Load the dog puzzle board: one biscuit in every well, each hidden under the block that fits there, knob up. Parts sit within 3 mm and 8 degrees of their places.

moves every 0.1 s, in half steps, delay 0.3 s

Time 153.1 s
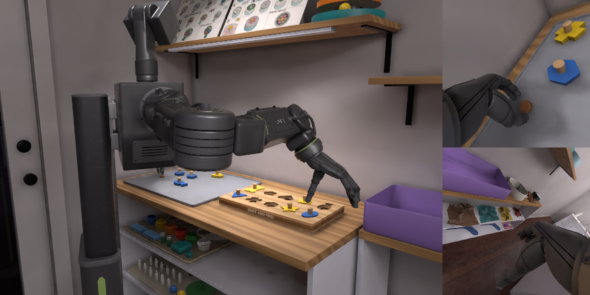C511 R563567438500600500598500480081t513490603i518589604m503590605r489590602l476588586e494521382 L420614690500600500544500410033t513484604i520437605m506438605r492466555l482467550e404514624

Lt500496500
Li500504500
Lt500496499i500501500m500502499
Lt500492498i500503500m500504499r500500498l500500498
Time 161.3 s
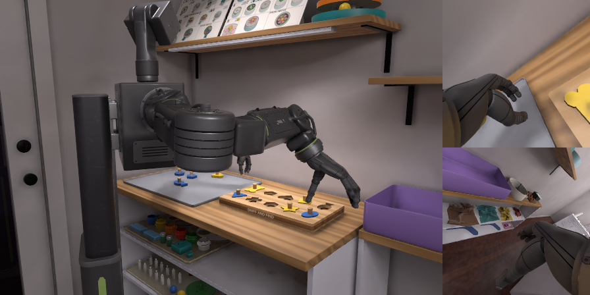C511 R563567438500600501598500480081t513490603i518589604m503590605r489590602l476588586e494522382 L523599639501600499446500416028t512481604i520440605m505440605r492466555l482467550e437534629

L347498630501438502500
L344498627501438502500
L342498623500438500500
L338498618502436499500
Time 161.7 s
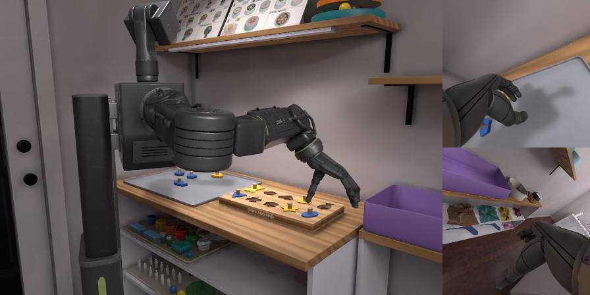C511 R563567438500600501598500480081t513490603i518589604m503590605r489590602l476588586e494522382 L500599662500600500478500402028t512481604i520440605m505440605r492466555l482467550e424527629

L337498615503436501500
L341498604503440501500
L350500594501446502500
L373512575501454502500
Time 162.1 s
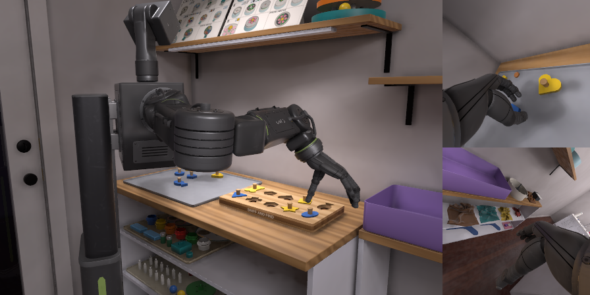C511 R563567438500600501598500480081t513490603i518589604m503590605r489590602l476588586e494522382 L474599683500600499513499401028t512481604i520440605m505440605r492466555l482467550e416522628

L398528558501464502500
L436540534501476502500
L465542516
L486532503
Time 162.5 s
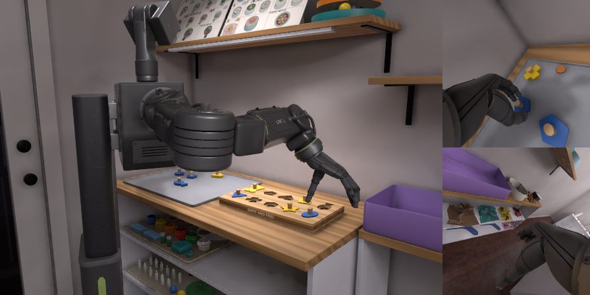C511 R563567438500600500598500480081t513490603i518589604m503590605r489590602l476588586e494522382 L450600699500600500544499410028t512481604i520440605m505440605r492466555l482467550e414521628

L496516500502498499500
hold
hold
hold
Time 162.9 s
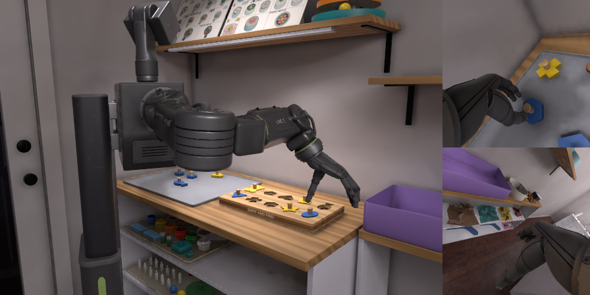C511 R563567438500600500598500480081t513490603i518589604m503590605r489590602l476588586e494522382 L441606704500600499553500415028t512481604i520440605m505440605r492466555l482467550e416525628

hold
hold
hold
L500498496
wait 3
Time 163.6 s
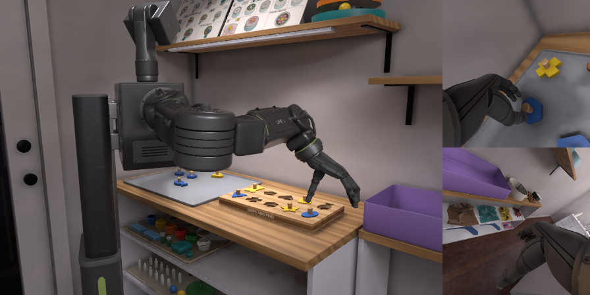C511 R563567438500600500598500480081t513490603i518589604m503590605r489590602l476588586e494522382 L441607704500600500553500415028t512481604i520440605m505440605r492466555l482467550e417526628

L499514498
L499530498t500497500i500502500m500503500
L499538496t500491500i500508500m500508500
L499534498t500489500i500511500m500511500
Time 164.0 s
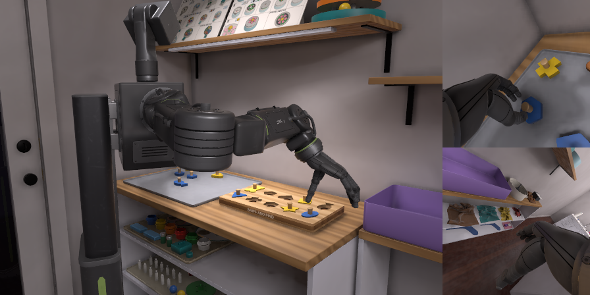C511 R563567438500600500598500480081t513490603i518589604m503590605r489590602l476588586e494522382 L442607703500600500553500415028t512481604i520440605m505440605r492466555l482467550e417525628

L499522498t500496499i500501499m500502499
Lt500499500i500501500m500501500
Lt501500500i500501500m500501500
Lt501495499i499505500m500504500
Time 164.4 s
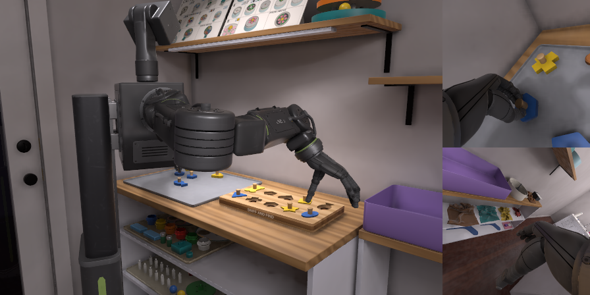C511 R563567438500600500598500480081t513490603i518589604m503590605r489590602l476588586e494522382 L442613703500600500553500415013t512473605i520448605m505448605r492466555l482467550e419529628

Lt501490497i499506498m500506498r500500498l500500498
Lt500499500i500501500m500501500r500500501l501500500
Lt500496499i500502499m500501499r500500501
Lt501492498i499505499m500502499r500500499l500500499
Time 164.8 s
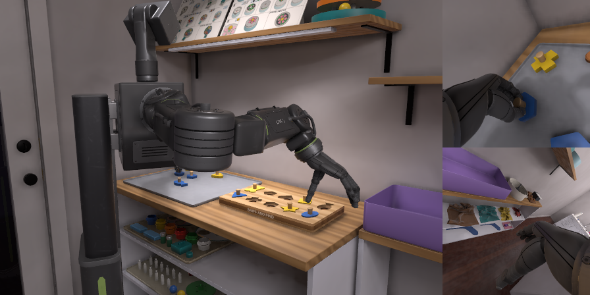C511 R563567438500600500598500480081t513490603i518589604m503590605r489590602l476588586e494522382 L442614703500600500553500415011t513473604i520448605m505450605r492466555l482467550e420530628

L499488498t501492498i499505499l500500498
L497470499
L502444495500502500500m500503499r500500498l501500498
L512416487500508500500r500500498
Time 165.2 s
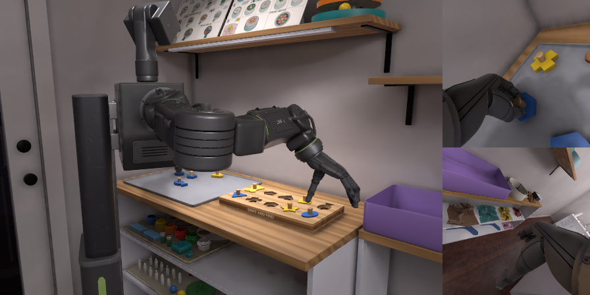C511 R563567438500600500598500480081t513490603i518589604m503590605r489590602l476588586e494522382 L442614703500600500553500415010t513472604i520448605m505450604r492466554l482467549e420530628

L537404468500520500500r500500498l500500498
L574406443500538500500
L606428415500554500500t501491497i499506498r500500498l500500498
L631454392500568500500t501490497m500504499r500500498
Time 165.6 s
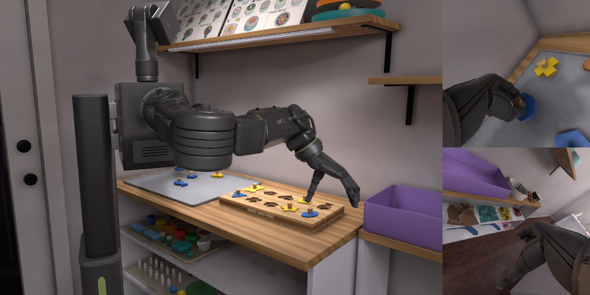C511 R563567438500600500598500480081t513490603i518589604m503590605r489590602l476588586e494522382 L443605702500600500551500414009t513472604i520448606m505451605r492466552l483467547e416525628

L640478375500574500500i499507498r500500498l500499498
L643490368497578499500t501490497r500499498
L640496360497578499500
L639498356497580499500l500499499
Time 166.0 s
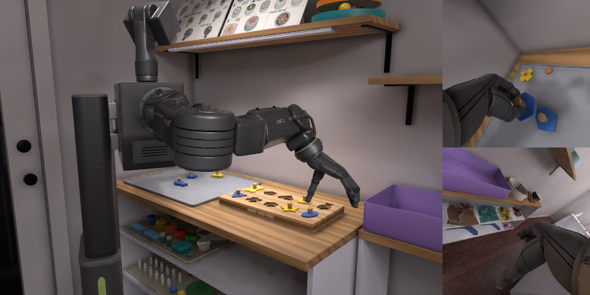C511 R563567438500600500598500480081t513490603i518589604m503590605r489590602l476588586e494522382 L460594689500600501524501403009t513471604i520449605m505451605r492466550l482467545e410517627

L635500352499580498500
L631500349499580498500r499499499
L627500344499580498500
L621500340497580499500e555540513
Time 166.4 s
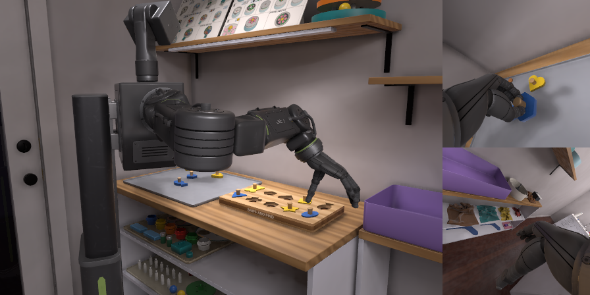C511 R563567438500600500598500480081t513490603i518589604m503590605r489590602l476588586e494522382 L483593667499600500481500402009t513471604i520449606m505451605r492465548l482466543e410517627

L618500337497580499500
L613498334497580499500
L609498332500582500500
L604498329500582500500
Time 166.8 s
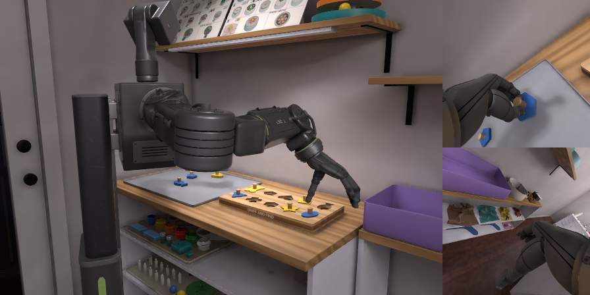C511 R563567438500600500598500480081t513490603i518589604m503590605r489590602l476588586e494522382 L503593643500600500441500419009t513471604i520449606m505451605r491465547l482465543e416523628

L598500325499584498500
L593500323499584498500e605546488
L588498321497584499500
L585498320497584499500
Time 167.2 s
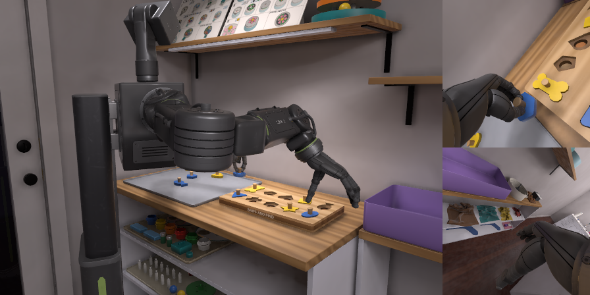C511 R563567438500600500598500480081t513490603i518589604m503590605r489590602l476588586e494522382 L521593616499600501411499454009t513471604i520449606m505451605r491465547l482465543e429530629

L578500323497584499500
L570502330499580498500
L555516353499570498500e607524455
L542536384499554498500
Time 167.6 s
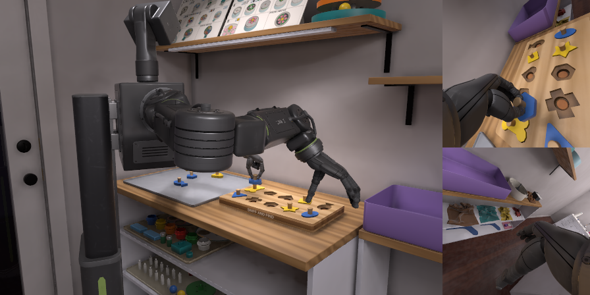C511 R563567438500600500598500480081t513490603i518589604m503590605r489590602l476588586e494522382 L535593587499600500400499498009t513471604i520449606m505451605r491465547l482465543e446537627

L525552423497538499500
L512554459
L502546484
L499530496t502492497i499505498r500499499
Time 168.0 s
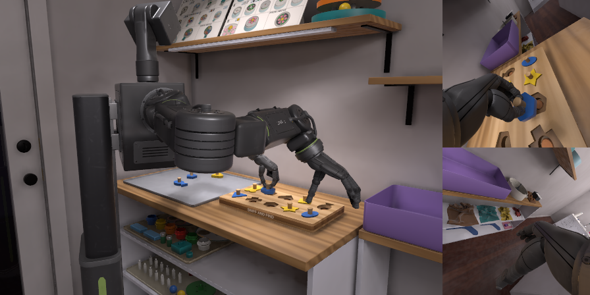C511 R563567438500600501598500480081t513490603i518589604m503590605r489590602l476588586e494522382 L545597564500600501406499535009t513471604i520449606m505451605r491465547l482465543e464542620

L497518499500500500500t501494498m500502499
L498510501r500499500
hold
L498502501t501493498i499504499
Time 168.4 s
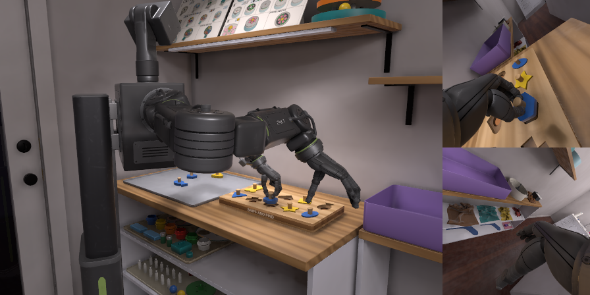C511 R563567438500600501598500480081t513490603i518589604m503590605r489590602l476588586e494522382 L546604561500600500409500541009t513472604i520449605m505451605r491464547l482465543e467546617

hold
hold
hold
hold
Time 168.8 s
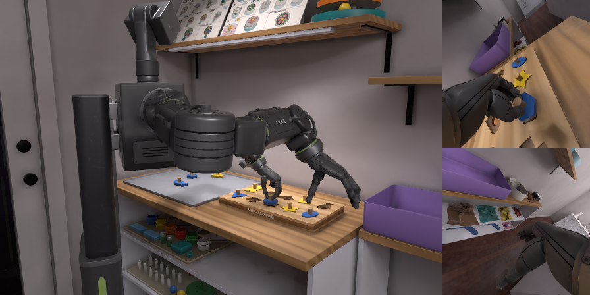C511 R563567438500600501598500480081t513490603i518589604m503590605r489590602l476588586e494522382 L546605561500600500409500541009t513472604i520449605m505451605r491464547l482465543e467547617

hold
L496498501
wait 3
L499500503
L500500504500504500500
L500502506500508500500
L500502504
L499504503
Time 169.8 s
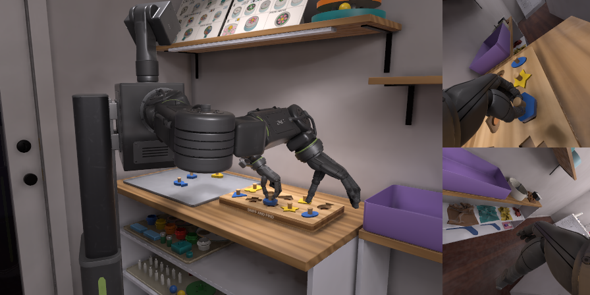C511 R563567438500600501598500480081t513490603i518589604m503590605r489590602l476588586e494522382 L546605561500600500409500541009t513472604i520449605m505451605r491464547l482465543e467547617

L498506501
L498508501
L498510501
L498510501
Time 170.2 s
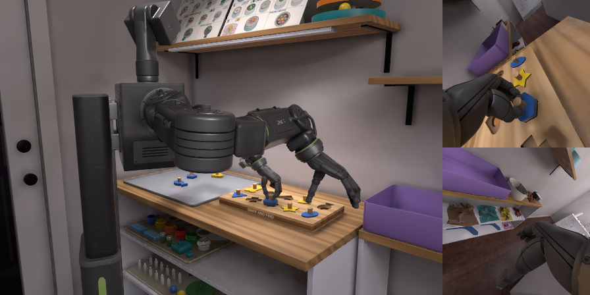C511 R563567438500600501598500480081t513490603i518589604m503590605r489590602l476588586e494522382 L546605562500600500410500544009t513472604i520449605m505451605r491464547l482465543e467546617

L498512501
L496510500
L496508500
hold
